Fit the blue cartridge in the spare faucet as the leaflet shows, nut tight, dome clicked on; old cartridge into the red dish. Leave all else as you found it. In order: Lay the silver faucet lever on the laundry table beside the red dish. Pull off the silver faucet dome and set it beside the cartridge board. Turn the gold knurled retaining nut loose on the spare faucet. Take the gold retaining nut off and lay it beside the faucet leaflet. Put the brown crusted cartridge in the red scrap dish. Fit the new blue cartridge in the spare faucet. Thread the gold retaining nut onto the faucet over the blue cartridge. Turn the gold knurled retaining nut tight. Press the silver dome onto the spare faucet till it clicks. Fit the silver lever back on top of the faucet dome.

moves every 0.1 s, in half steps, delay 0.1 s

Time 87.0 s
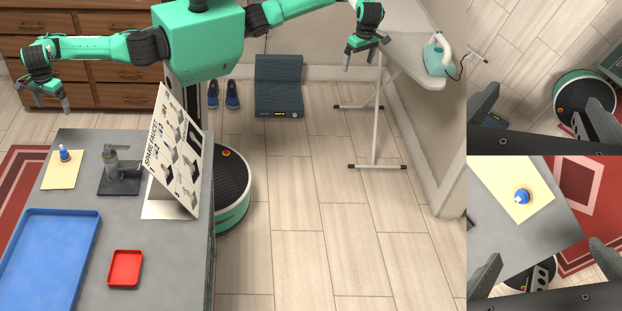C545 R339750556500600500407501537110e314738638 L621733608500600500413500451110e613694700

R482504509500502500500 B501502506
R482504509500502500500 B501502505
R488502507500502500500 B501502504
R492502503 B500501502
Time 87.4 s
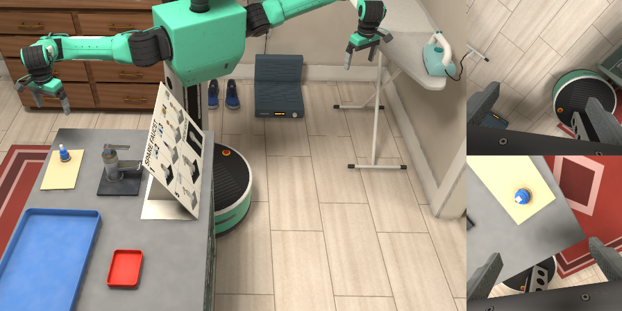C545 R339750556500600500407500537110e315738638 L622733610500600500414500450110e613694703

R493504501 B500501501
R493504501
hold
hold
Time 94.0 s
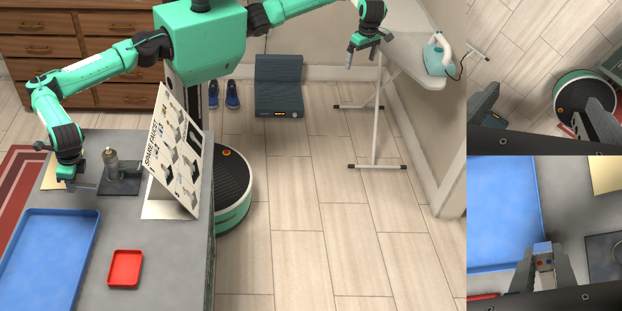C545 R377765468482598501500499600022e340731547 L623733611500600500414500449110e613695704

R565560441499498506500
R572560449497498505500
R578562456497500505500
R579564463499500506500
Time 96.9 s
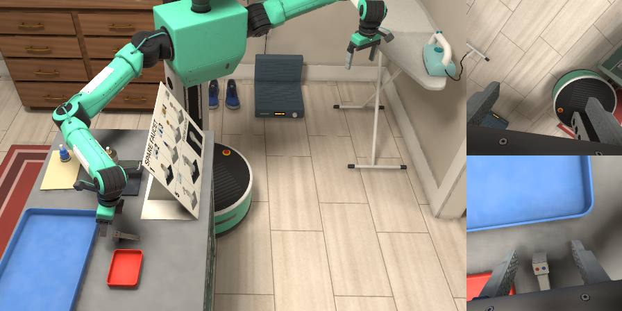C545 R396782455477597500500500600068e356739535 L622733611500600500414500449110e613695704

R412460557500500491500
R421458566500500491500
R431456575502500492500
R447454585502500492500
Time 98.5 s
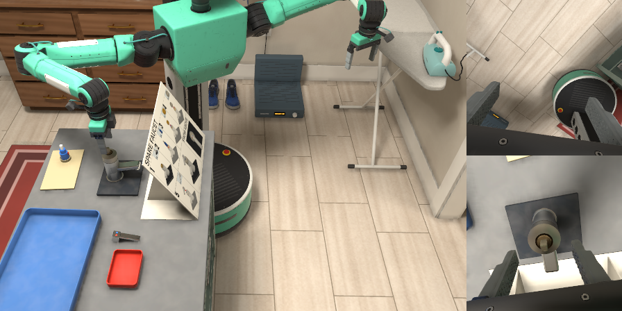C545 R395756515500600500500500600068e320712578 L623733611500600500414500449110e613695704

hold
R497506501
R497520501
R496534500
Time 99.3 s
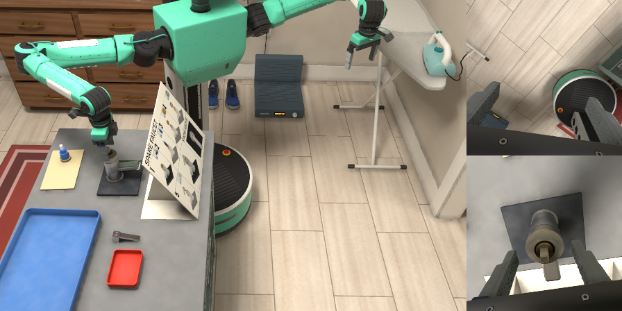C545 R395766515500600500500500600068e320711578 L623733611500600500414500449110e613695704

R496534503
R496524503
hold
R496506500
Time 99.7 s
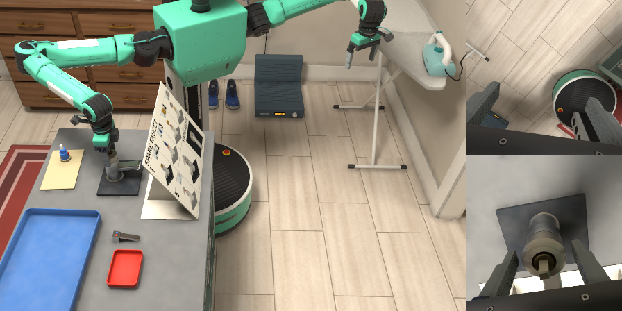C545 R395771515500600500500500600068e320711578 L623733611500600500414500449110e613695704

hold
R496504500501500498460
R497502501501500498460
R496502503500500500460
R496502500498500499460
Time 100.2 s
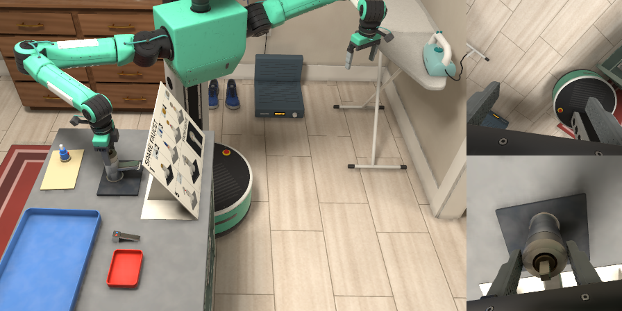C545 R395771515500600501500499600050e320711578 L623733611500600500414500449110e613695704

R496502500500500500490
R496502500500500500490
R496502500498500499490
hold
hold
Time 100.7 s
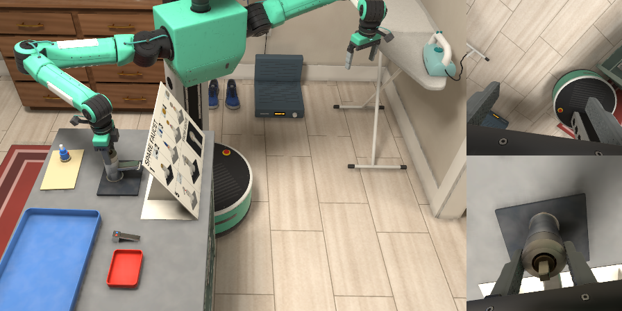C545 R395771515500600501500499600050e320711578 L623733611500600500414500449110e613695704

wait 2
R496498500
R496492500
R496486500
R496486503
R496482503
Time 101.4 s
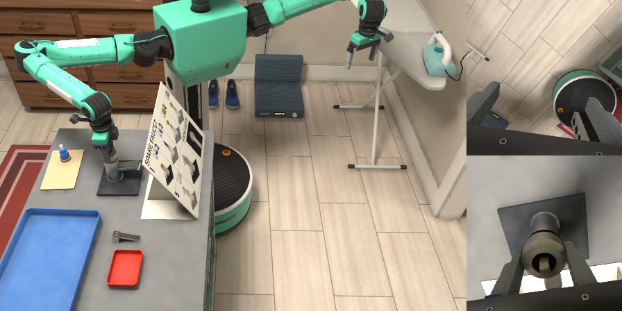C545 R395768515500600500500500600050e320710578 L623733611500600500414500449110e613695704

R496476500
R496470500e512534461
R495464502
R495460502
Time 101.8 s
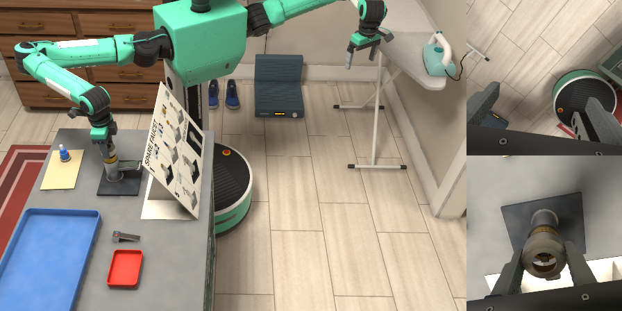C545 R395760515501600500500500600050e320712578 L623733611500600500414500449110e613695704

R493460505
R483466521
R468476542
R451500567
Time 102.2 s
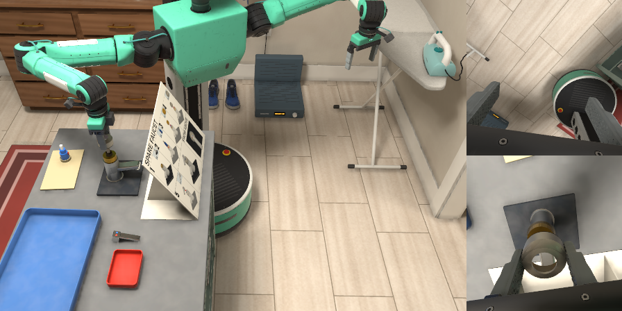C545 R392753519500600500500500600050e319710583 L623733611500600500414500449110e613695704

R440528584
R439554586e488472583
R444570577
R452584565
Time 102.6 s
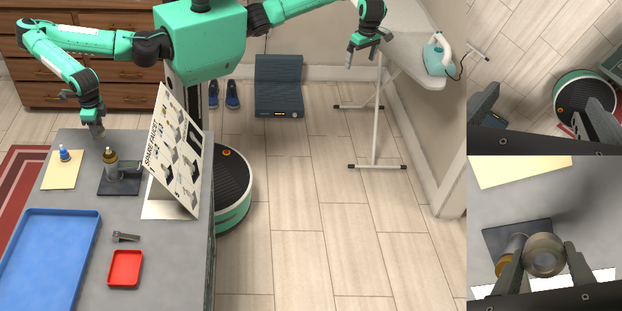C545 R380762536500600500500500600050e315702608 L623733611500600500414500449110e613695704

R456596557
R466604546
R473606536e500500482
R482598522e497510461
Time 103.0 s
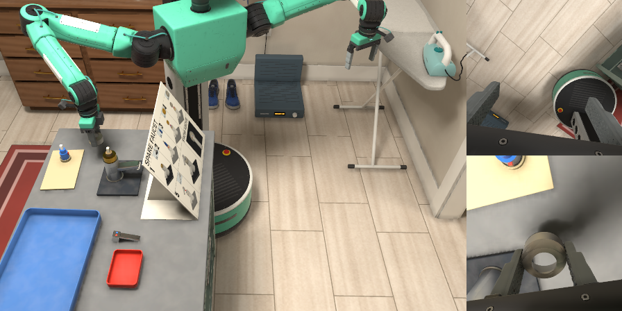C545 R373783546500600500500500600050e315697616 L623733611500600500414500449110e613695703

R488584512e496514449
R493560505
R495536502
R497522501
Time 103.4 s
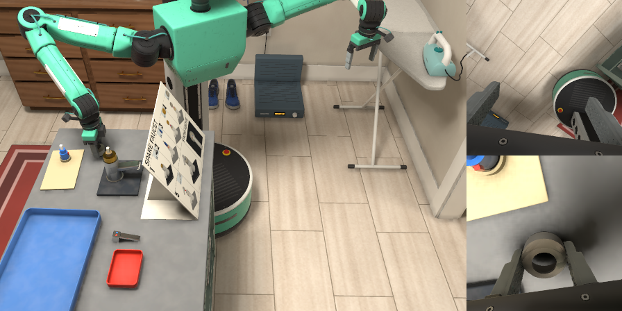C545 R372796548500600500500500600050e315698612 L623733611500600500414500449110e613694703

R497516501
hold
R497510501501500498500
hold
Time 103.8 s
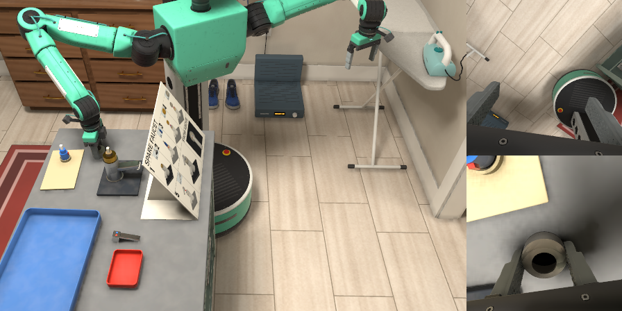C545 R372797548500600501500499600050e315698611 L623733611500600500414500449110e613694703

hold
R496508500
R496506500500500500513
hold
hold
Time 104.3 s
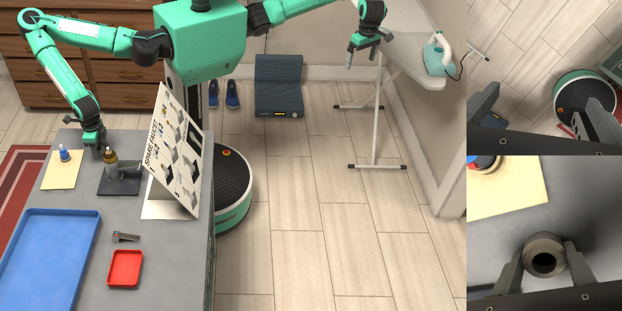C545 R372797548500600501500499600062e315699610 L623733611500600500414500449110e613694703

hold
R496500503
R496490503
R497480501
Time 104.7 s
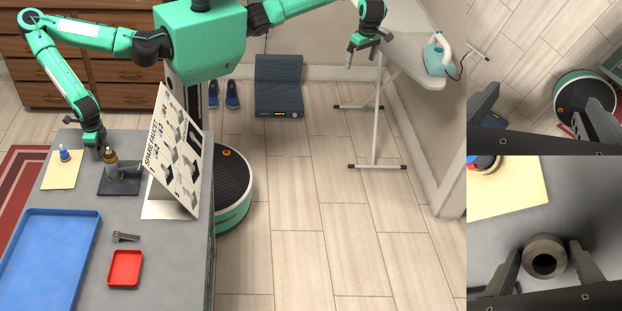C545 R372796548500600500500500600063e315698611 L623733611500600500414500449110e613694703

R497468501
R497460501501506498497
R497450496501536498500e499508497
R503440490500570500500e498512490
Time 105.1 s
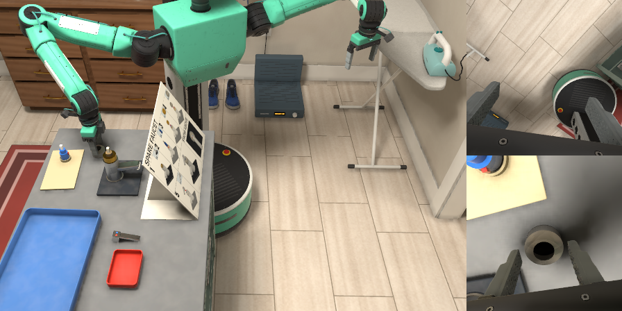C545 R372787547500600501510499599060e315697616 L623733611500600500414500449110e613694703

R510432480500596500500e498514472
R517426470502608501500e497512452
R522426460502612501500e500510428
R528430453500612500500e501514416
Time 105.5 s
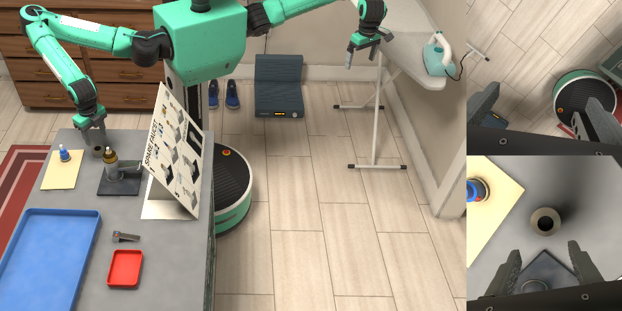C545 R376772541500600501575499566060e315698614 L623733611500600500414500449110e613695703

R532436449500612500500e504518402
R534442445500612500500e508524390
R536450442500612500500e513532379
R536458440500612500500e517540375
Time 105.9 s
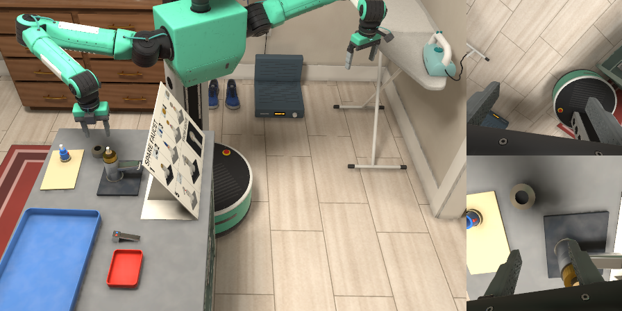C545 R384758530500600500600500490060e316701599 L623733611500600500414500449110e613695703

R539470439500612500500e525548369
R536484442500610500500e529556374
R528500453500598500500
R519510467500582500500
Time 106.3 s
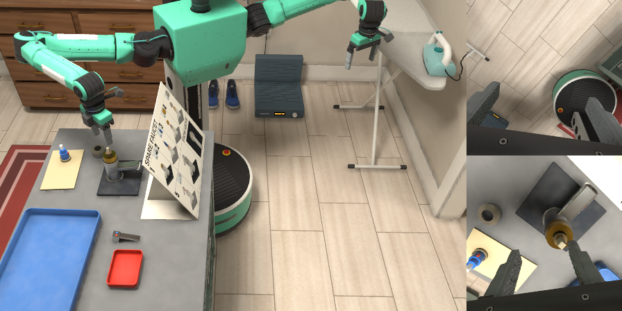C545 R393754518501600500564500423060e319707582 L623733611500600500414500449110e613695703

R509516482500564500500
R503518490500550500500
R499514497500528500500
hold
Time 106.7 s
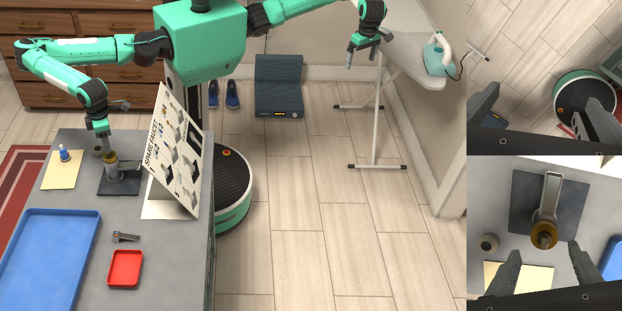C545 R395756515501600501531500405060e321709578 L623733611500600500414500449110e613695704

hold
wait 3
R496504504
hold
hold
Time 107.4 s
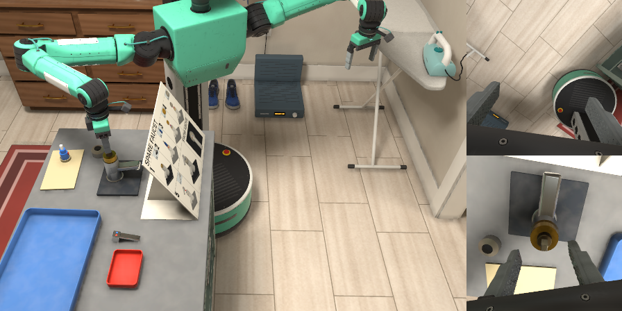C545 R395756515501600501532500405060e321708578 L623733611500600500414500449110e613695704

hold
R495524502
R495546502
R496556500498500499500
